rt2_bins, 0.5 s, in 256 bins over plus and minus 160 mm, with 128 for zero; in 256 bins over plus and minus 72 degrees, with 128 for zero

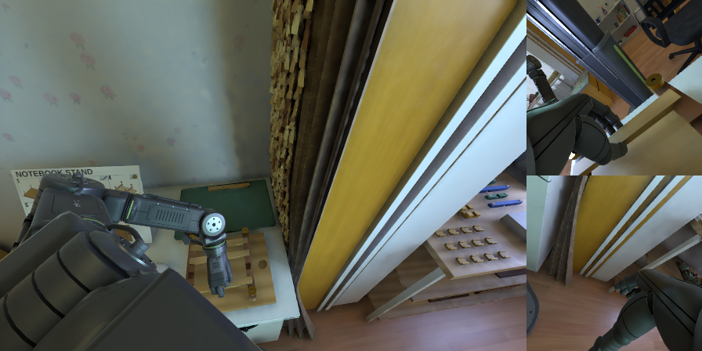R 223 -260 632, -9 -3 -100, 95 29 -10, 81, tips 13 -10 103, 18 89 104, 3 90 105, -11 90 102, -24 88 86. L 214 274 835, -1 -6 -100, 68 73 -5, 15, tips 11 -25 104, 20 -52 105, 5 -53 105, -9 -36 47, -18 -35 43. Base. Head 35 45. Camera 118 47 1494, 58 41 -70, 58 -81 0

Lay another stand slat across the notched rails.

0 128 128 128 128 128 128 0 128 128 128 128 128 128 128 128 128 128 128 128 128 128 128 129 127 126 129 129 128 213 126 142 132 129 119 131 128 122 130 128 128 128 128 128 128 128 128 128 128 128
